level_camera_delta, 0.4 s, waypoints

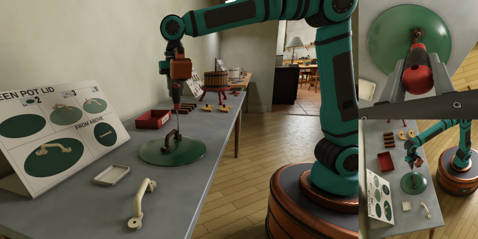R -18 112 738, 0 100 0, 97 0 26, 31. Camera 319, -1 28 96, 100 5 0

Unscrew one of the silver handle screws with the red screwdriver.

R497503499500397500490
